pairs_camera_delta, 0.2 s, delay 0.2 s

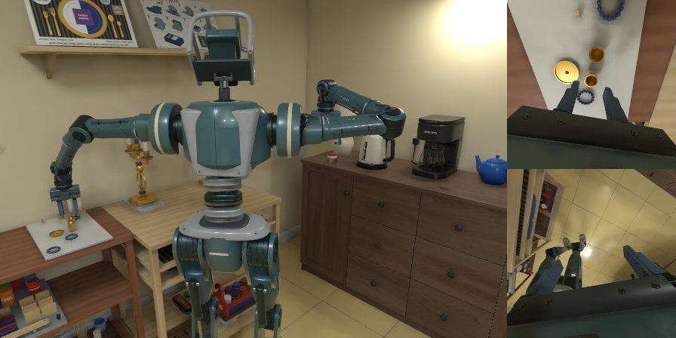R 284 -112 1367, 1 96 29, 99 4 -16, 110. L -809 194 1498, 2 96 29, 91 -14 40, 44. Base. Camera 696, -2 -96 -28

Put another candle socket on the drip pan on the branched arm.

R: position x=+0 y=+0 z=+0 | L: position x=+0 y=+17 z=+4 rotation rx=+0.1 ry=+0.0 rz=+0.2 | base forward=+0 left=+0 turn_left=+0.0
